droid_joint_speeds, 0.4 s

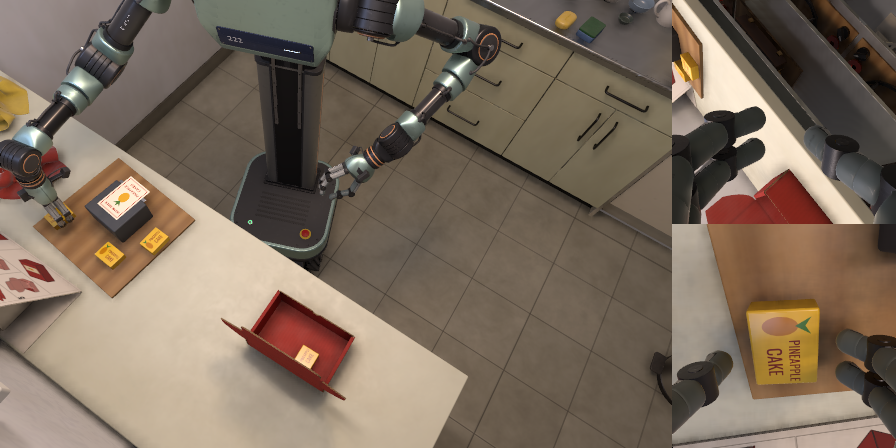R joints 16 36 74 32 -88 -69, 503 -507 51, 9 -5 -100, 51 86 0, 67, tips 0 -43 145, 12 41 147, -12 42 146. L joints -51 55 130 72 -25 -74, 296 206 104, 45 -63 -64, -1 71 -70, 25, tips 0 22 145, 12 -20 147, -12 -20 147. Torso joints 783. Base. Camera 944 267 1244, -44 -2 -90, -20 98 8

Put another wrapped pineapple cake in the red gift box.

[0.01, -0.06, -0.12, -0.05, 0.10, -0.05, 0.46, 0.000, 0.000, 0.000, 0.000, 0.000, 0.000, 0.000, 0.000, 0.000, 0.00, 0.00, 0.00, 0.00, 0.00, 0.00, 0.81, 0.000, 0.000, 0.000, 0.000, 0.000, 0.000, 0.000, 0.000, 0.000, 0.000, 0.000, 0.000, 0.000]
